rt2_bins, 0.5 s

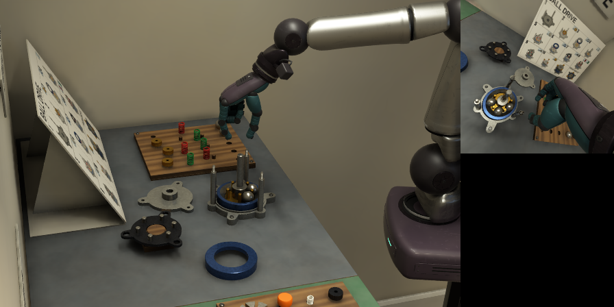R 505 51 124, -5 4 -100, 99 12 -4, 17, tips 15 24 124, 15 70 125, 7 43 74, -10 40 66, -21 39 59. Base. Camera 454 1466 844, 4 -88 -48, -100 -6 3

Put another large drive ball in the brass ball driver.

0 145 41 114 125 124 141 210 128 128 128 128 128 128 128 128 128 128 128 128 128 128 128 128 128 128
